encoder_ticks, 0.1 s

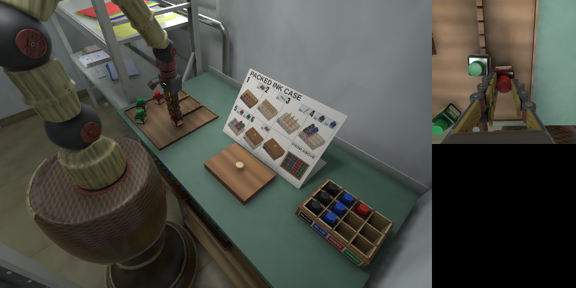R joints -43 -3 41 111 0 31 21, 335 280 97, 0 0 -100, 37 -93 0, 25. Torso joints 263. Base. Camera 231 -543 715, 23 66 -72, 94 -35 -2
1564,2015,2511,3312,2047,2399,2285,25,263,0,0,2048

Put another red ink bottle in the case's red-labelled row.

1568,1975,2472,3322,2047,2469,2281,15,263,0,0,2048
